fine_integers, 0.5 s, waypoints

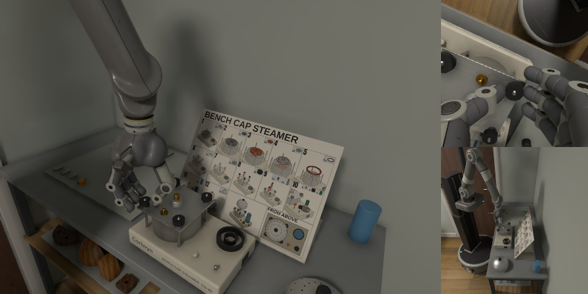R 430 -6 942, 0 0 -100, -72 70 1, 24, tips 0 -25 176, 30 22 178, 0 23 178, -30 22 178. Base. Camera 282 -511 1342, 51 73 -45, 84 -54 7
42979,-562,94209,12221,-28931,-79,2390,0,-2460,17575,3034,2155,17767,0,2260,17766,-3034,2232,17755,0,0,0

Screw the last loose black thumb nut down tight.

43012,-731,94130,4547,-31101,-83,598,0,-842,17074,3034,1335,17528,0,1167,17458,-3034,1457,17513,0,-2,-3
